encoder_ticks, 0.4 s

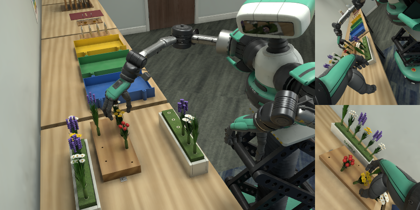R joints 104 43 -90 90 -107 60 -147, 634 -130 147, 1 0 -100, 94 33 0, 62, tips 15 8 124, 24 85 125, 7 85 125, -10 41 66, -22 39 60. L joints 114 106 -79 131 130 -84 -44, 308 288 230, 1 0 -100, -25 97 -1, 68, tips 15 -5 124, 21 -88 125, 4 -88 126, -13 -89 121, -27 -88 109. Torso joints 197. Base. Camera 679 899 807, -16 -83 -53, -97 22 -5
3233,2538,1025,3076,833,2734,372,62,15,8,124,24,85,125,7,85,125,-10,41,66,-22,39,60,3346,3253,1150,3544,3529,1098,1542,68,15,-5,124,21,-88,125,4,-88,126,-13,-89,121,-27,-88,109,197,0,0,2048

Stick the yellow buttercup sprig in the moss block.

3231,2539,1024,3080,829,2732,377,49,15,15,124,24,78,125,6,79,125,-10,41,66,-21,39,60,3346,3253,1150,3544,3529,1098,1542,68,15,-5,124,21,-89,125,4,-89,126,-13,-89,121,-27,-88,109,197,0,0,2048
